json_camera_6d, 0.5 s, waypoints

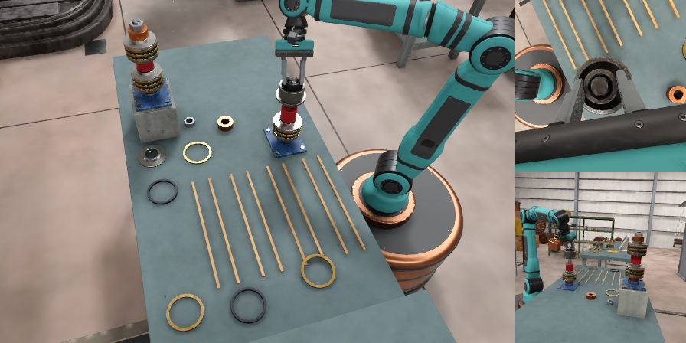R 111 -282 1284, -1 93 37, -100 1 -6, 42. Camera 1111, 4 -62 -79
{"arm": {"position": [0.111, -0.282, 1.284], "rotation": [0.063, 0.372, -0.926, -0.998, 0.014, -0.062], "gripper": 0.042}}

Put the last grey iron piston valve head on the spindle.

{"arm": {"position": [0.109, -0.255, 1.321], "rotation": [0.054, 0.372, -0.927, -0.998, 0.008, -0.056], "gripper": 0.027}}
